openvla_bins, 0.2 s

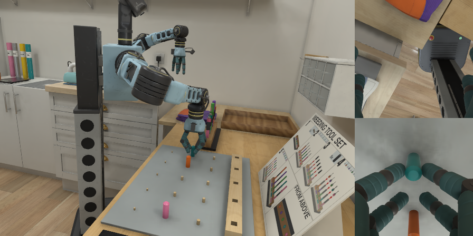R 63 125 1022, -7 95 29, 97 13 -20, 15, tips 19 -16 131, 19 15 131, -19 14 131, -19 -14 131. L 5 -280 1478, -7 95 29, 21 30 -93, 112, tips 19 66 131, 19 -66 131, -19 -66 131, -19 66 131. Base. Camera 466, 6 -95 -29

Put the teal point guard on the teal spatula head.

127 127 128 128 128 128 0 128 134 125 128 118 124 128 118 124 128 138 124 128 128 128 128 128 128 255 128 128 128 128 128 128 128 128 128 128 128 128 128 128 128
